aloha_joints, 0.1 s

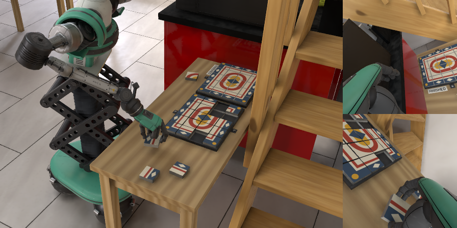R joints 47 113 -69 129 54 -25 50, 380 -419 63, 0 2 -100, 100 -5 0, 51, tips 15 14 124, 24 79 126, 6 79 125, -10 41 59, -21 40 54. L joints 85 61 -33 114 72 -107 39, 478 275 382, 0 0 -100, -100 0 0, 96, tips 15 12 123, 21 -106 124, 4 -106 125, -13 -107 122, -28 -104 102. Torso joints 211. Camera 624 -1619 1081, -12 79 -60, 99 15 1
[1.476, 1.059, -0.576, 1.996, 1.262, -1.865, 0.682, 1.00, 0.015, 0.012, 0.123, 0.021, -0.106, 0.124, 0.004, -0.106, 0.125, -0.013, -0.107, 0.122, -0.028, -0.104, 0.102, 0.821, 1.972, -1.210, 2.250, 0.941, -0.434, 0.876, 0.53, 0.015, 0.014, 0.124, 0.024, 0.079, 0.126, 0.006, 0.079, 0.125, -0.010, 0.041, 0.059, -0.021, 0.040, 0.054, 0.211]

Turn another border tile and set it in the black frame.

[1.476, 1.059, -0.575, 1.996, 1.263, -1.865, 0.682, 1.00, 0.015, 0.012, 0.123, 0.021, -0.106, 0.124, 0.004, -0.106, 0.125, -0.013, -0.107, 0.122, -0.028, -0.104, 0.102, 0.643, 1.890, -1.004, 2.121, 1.421, -0.334, 0.263, 0.38, 0.015, 0.024, 0.123, 0.024, 0.074, 0.126, 0.006, 0.073, 0.124, -0.010, 0.042, 0.057, -0.021, 0.040, 0.052, 0.211]
